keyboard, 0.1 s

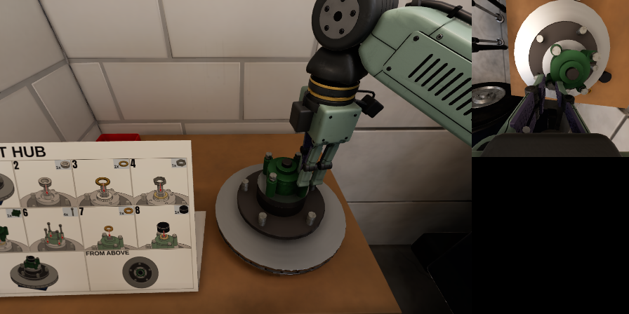R 132 280 291, 0 100 0, -15 0 99, 19. Base. Camera 489, 0 64 76, 100 0 0

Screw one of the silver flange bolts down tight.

> q12
